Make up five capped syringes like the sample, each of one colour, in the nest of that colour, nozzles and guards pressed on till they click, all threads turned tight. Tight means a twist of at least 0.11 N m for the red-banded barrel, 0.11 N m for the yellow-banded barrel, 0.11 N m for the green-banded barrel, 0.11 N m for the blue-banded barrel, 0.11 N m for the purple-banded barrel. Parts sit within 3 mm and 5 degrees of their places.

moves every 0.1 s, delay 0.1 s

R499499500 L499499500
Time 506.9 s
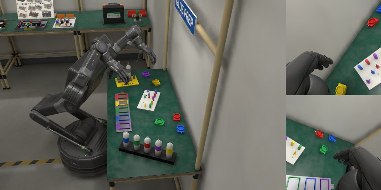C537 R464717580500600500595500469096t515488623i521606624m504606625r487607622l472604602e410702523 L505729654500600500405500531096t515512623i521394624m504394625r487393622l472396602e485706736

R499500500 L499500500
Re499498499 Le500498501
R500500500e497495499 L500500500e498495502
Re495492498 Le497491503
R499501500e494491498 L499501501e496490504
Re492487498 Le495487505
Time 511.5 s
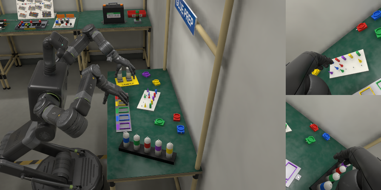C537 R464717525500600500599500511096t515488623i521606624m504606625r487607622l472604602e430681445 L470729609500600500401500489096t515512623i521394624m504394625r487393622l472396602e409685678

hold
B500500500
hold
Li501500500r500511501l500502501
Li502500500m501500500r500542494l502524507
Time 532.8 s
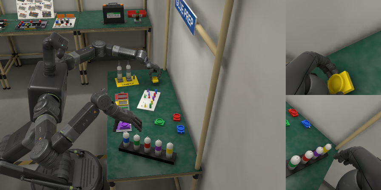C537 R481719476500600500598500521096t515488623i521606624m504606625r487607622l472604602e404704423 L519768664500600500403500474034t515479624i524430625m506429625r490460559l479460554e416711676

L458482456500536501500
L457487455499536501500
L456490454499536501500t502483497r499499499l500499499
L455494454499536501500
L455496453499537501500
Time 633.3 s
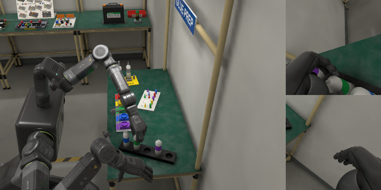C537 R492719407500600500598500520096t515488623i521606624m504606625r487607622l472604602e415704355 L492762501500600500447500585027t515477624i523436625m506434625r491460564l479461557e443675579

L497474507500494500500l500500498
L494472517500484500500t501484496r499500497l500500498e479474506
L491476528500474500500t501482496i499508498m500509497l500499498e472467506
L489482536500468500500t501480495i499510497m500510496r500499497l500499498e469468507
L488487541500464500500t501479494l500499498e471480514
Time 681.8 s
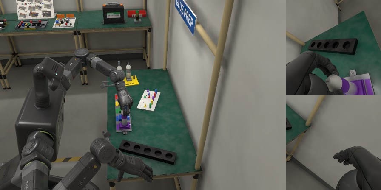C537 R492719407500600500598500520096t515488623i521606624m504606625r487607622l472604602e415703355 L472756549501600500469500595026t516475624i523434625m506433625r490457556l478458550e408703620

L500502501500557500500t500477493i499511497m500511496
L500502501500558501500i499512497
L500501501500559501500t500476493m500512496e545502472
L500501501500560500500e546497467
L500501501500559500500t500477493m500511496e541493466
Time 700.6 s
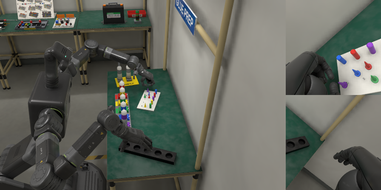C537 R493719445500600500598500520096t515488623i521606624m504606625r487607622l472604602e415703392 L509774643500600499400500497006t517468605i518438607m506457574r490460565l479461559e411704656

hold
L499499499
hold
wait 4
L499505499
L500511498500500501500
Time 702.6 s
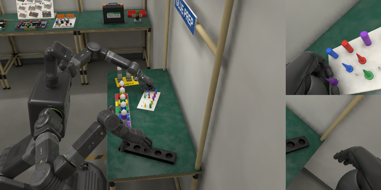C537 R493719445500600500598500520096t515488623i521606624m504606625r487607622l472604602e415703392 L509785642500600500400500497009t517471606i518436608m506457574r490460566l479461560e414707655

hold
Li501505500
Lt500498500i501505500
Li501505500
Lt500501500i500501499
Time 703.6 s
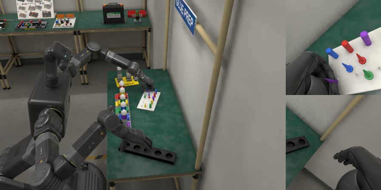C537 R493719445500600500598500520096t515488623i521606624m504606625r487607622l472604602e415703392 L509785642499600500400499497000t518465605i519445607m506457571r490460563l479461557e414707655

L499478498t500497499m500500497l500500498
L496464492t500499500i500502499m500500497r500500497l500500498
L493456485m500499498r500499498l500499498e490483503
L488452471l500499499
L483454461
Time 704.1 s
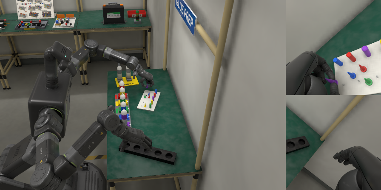C537 R493719445500600500598500520096t515488623i521606624m504606625r487607622l472604602e415704392 L507769636500600500400500497000t518465606i519445608m506456567r490459560l479459554e409701657

L480459452t500498499
L479465448t500497499i501503498
L478471445i501504498m500500499r500499499l500500499e503486496
L477475443t500496498m500500498r500499498l500499498e507483494
L476479442i501505497m500500497e512482491
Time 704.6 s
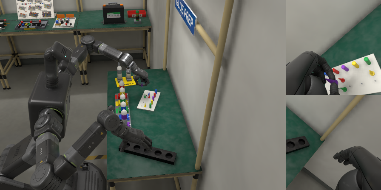C537 R493719445500600500598500520096t515488623i521606624m504606625r487607622l472604602e416703392 L497752610500600501400500497000t517465606i519445608m506456566r490458559l478459553e408695656

L475481441499500500500t501495498r499499498l500499498e516481488
L475485441i501506497m500499498e521481484
L475487440r500499498e525479480
L475490439e530480476
L475491440e532477470
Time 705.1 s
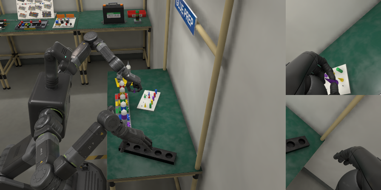C537 R493719445500600500598500520096t515488623i521606624m504606625r487607622l472604602e416704392 L486746584500600500400500497000t518465606i519446608m506455563r490457556l478458551e416687650

L475494441e534477464
L476497444e534480460
L479500450e531484461
L483503460e525488465
L487507472
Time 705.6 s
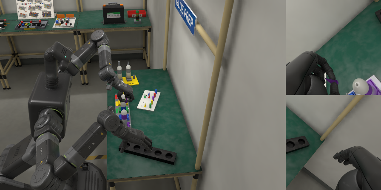C537 R493719444500600500598500520096t515488623i521606624m504606625r487607622l472604602e416703392 L475744556500600500400500497000t518465606i519446608m506455563r490457556l478458551e432677632

L491510482
L496507492
L498503498
hold
hold
hold
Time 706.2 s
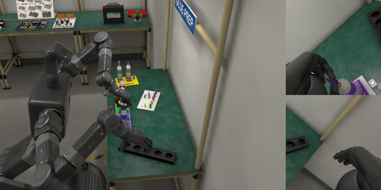C537 R493719445500600500598500520096t515488623i521606624m504606625r487607622l472604602e416703392 L472747549500600500400500497000t518465606i519446608m506455563r490457556l478458551e439676624

hold
L500499502
hold
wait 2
L499500501501500495500
L498501501502500492500
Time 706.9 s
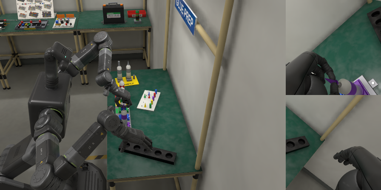C537 R493719445500600500598500520096t515488623i521606624m504606625r487607622l472604602e416704392 L473747549500600500400500497000t518465606i519446608m506455563r490457556l478458551e439676624

L498503500502500493500
L499504500501500496500
hold
hold
hold
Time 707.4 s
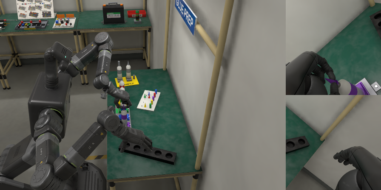C537 R493719445500600500598500520096t515488623i521606624m504606625r487607622l472604602e416704392 L473749549509600502400509497000t518465606i519446608m506455563r490457556l478458551e440676622

L499499502
L499500502
L499501501
L499502501
L499502501
L499502501
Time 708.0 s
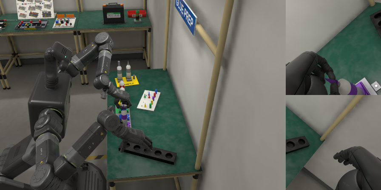C537 R493719445500600500598500520096t515488623i521606624m504606625r487607622l472604602e416703392 L473749550509600502400509497000t518465606i519446608m506455563r490457556l478458551e440676623

hold
hold
hold
L500503501t501491497i502510494m500500501r500500501
L500506501t502485493i503514490l501501501
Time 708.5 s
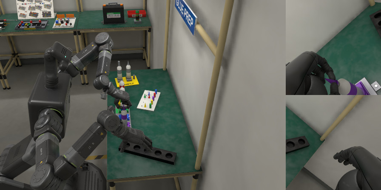C537 R493719445500600500598500520096t515488623i521606624m504606625r487607622l472604602e416703392 L473750550509600502400509497000t518465606i519446608m506455563r490457556l478458551e440677623

L500508501t502484492i504516489l501500500
L500510501m500500499r499500500
L500512501
L500514502t502483491i503515490r500500499
L500515502
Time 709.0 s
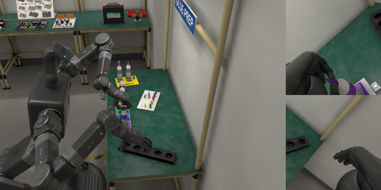C537 R492719445500600500598500520096t515488623i521606624m504606625r487607622l472604602e416703392 L473751549510600502401510497000t518465605i519445607m507455563r490457557l478458551e441678622

L500516502501500501500
hold
hold
L501509502e502499497
L501505502e501499496
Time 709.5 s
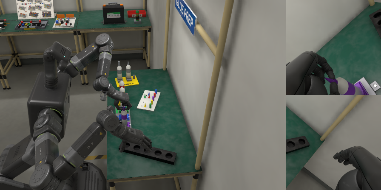C537 R492719445500600500598500520096t515488623i521606624m504606625r487607622l472604602e416703392 L473752549510599502401510497000t518464604i519445607m507455563r490457556l479458551e442678622

L501502502e500498498
L500499502
L500499501
hold
hold
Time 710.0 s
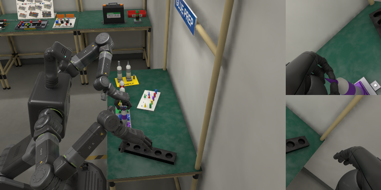C537 R493719445500600500598500520096t515488623i521606624m504606625r487607622l472604602e416703392 L473752549509600503400509497000t518464605i519445608m507455563r490457556l479458551e441677622

hold
Lt501491496i501509495
Lt500500499i500501500
Lt500501500i500499500
Lt500502500i500498500
Lt500503500i500497500
Lt500503501i500497500
Lt500508502i499491500m500501504r500500503l500502502
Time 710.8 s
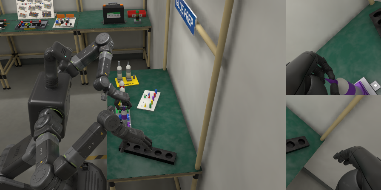C537 R493719445500600500598500520096t515488623i521606624m504606625r487607622l472604602e416703392 L473752549509600503400509497003t518467605i519443608m507455563r490457556l479458551e441677622

Lt500509502m500501506r500501504l501503503
Li499495500m500500506r500502507l500502505
Lt499501500m500500506
L499499501t500496499m500500505r499500503l500500502
Lm500501504r500500502l500500502
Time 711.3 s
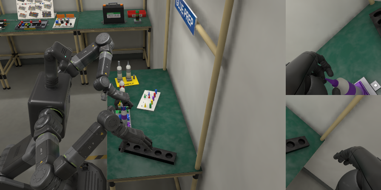C537 R493719445500600500598500520096t515488623i521606624m504606625r487607622l472604602e416703392 L473752549509600503400509497015t518475607i518435608m507456570r490459563l478461556e441677622

L499493501r500500502
L499483501t500499500
L503473507500495500500r500500502l501500502
L509466516499488501500
L519472531499480501500e484489511
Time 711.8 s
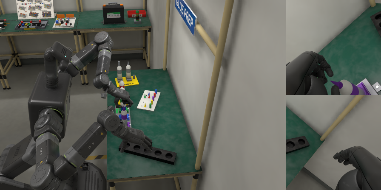C537 R493719445500600500598500520096t515488623i521606624m504606625r487607622l472604602e415703392 L473746550509600503401509495010t518471606i518435608m507457574r490459565l478461558e439674623

L528487546499474502500e487498514
L534504556499470502500e493508515
L535513558499468502500e499514513
L534521556499468501500e504517509
L532528553499469501500e508518504
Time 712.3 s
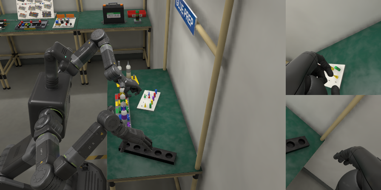C537 R493719445500600500598500520096t515488623i521606624m504606625r487607622l472604602e416704392 L489743575503600503415505448010t518471606i518435608m507457574r490459566l479461559e434677631

L530537549498469501500
L525544543498470500500
L520548534499471500500
L514545524499475500500e519526489
L508539514499480500500e516522489
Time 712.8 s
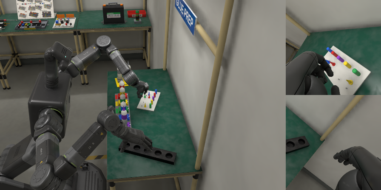C537 R493719445500600500598500520096t515488623i521606624m504606625r487607622l472604602e415704392 L501761595500600501448501415010t518471606i518435608m507457574r490459566l479461559e440687630

L503531507499485499500e513518490
L500520503499491500500
L499508501500496500500
hold
L499499500
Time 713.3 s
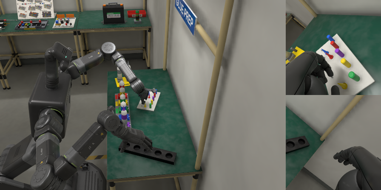C537 R493719445500600500598500520096t515488623i521606624m504606625r487607622l472604602e415704392 L503774598500600500469500405010t518471606i518435608m507457574r490459566l479461559e445694626

hold
L500501501
L500506501
L500511501
L499515500
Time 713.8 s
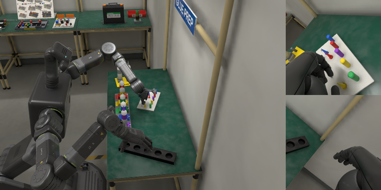C537 R493719445500600500598500520096t515488623i521606624m504606625r487607622l472604602e416704392 L504775598500600500469500405010t518471606i518435608m507457574r490459566l479461559e446695626

L499516501
L499516501
L500513501
L499510500
L499507500
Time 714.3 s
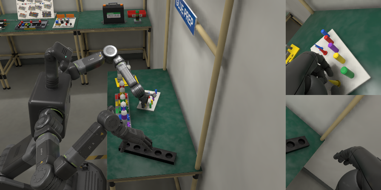C537 R493719445500600500598500520096t515488623i521606624m504606625r487607622l472604602e416704392 L504784598500600500469500405010t518471606i518435608m507457574r490459566l479461559e447700625

hold
L499501501499500500500
hold
L499499501
hold
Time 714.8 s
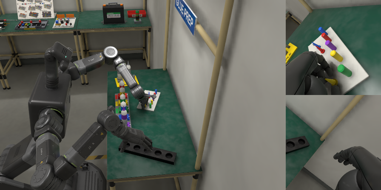C537 R493719445500600500598500520096t515488623i521606624m504606625r487607622l472604602e416704392 L504786598500600500469500405010t518471606i518435608m507457574r490459566l479461559e447701625

Lt500495500i500505500
hold
L499498501i501505500
Lt500498500i501505500
Li501505500
Lt500498500i500505500
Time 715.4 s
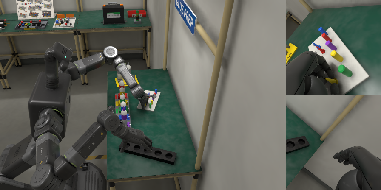C537 R493719445500600500598500520096t515488623i521606624m504606625r487607622l472604602e416704392 L504785598500600500469500405002t518466606i519441608m507457574r490459566l479461559e447701625

Lt500502500i500501500
Lt500499499i500502499m500500499r500500499l500500499
Lt501497497i501503497m500500497r500500497l500500497
Lt501496497i501504497
L499494500t501495498i501505498m500500497r500500497l501499497
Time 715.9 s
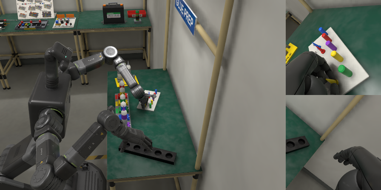C537 R493719445500600500598500520096t515488623i521606624m504606625r487607622l472604602e416704392 L504785598500600500469500405000t518465605i519445607m507457572r490459564l479461557e447701625

L499486500t500496499m500500497r500500497l501499498e498490500
L498474501500502499500m500500497r500500497l501499498e494483504
L494463502500505499500t500495499i501505498m500500497r500500497l500500498e489476508
L487455504500508500500m500500497r500500497l500500498
L478449506500510500500
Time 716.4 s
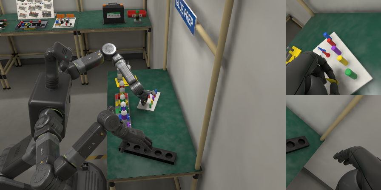C537 R493719445500600500598500520096t515488623i521606624m504606625r487607622l472604602e415704392 L503776598500600500466500406000t518465606i519445608m507457568r490459561l479460554e445695627

L468450509500510500500i500506497m500500497r500499497l500499498
L460454511500510500500
L454462512500510501500e457482531
L450470513500510501500m500499499r499499499l500499499e455489530
L451479512500509501500e456497529
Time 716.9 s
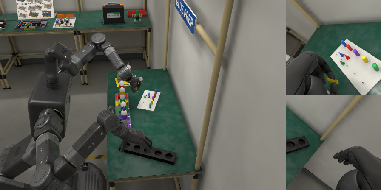C537 R493719445500600500598500520096t515488623i521606624m504606625r487607622l472604602e415704392 L484752603501600500449500414000t517465606i519445608m507457564r490458557l479459551e423683644

L456487511500508500500e460503525
L464493510500507501500
L472496508500505501500
L482499505500503501500
L491499502
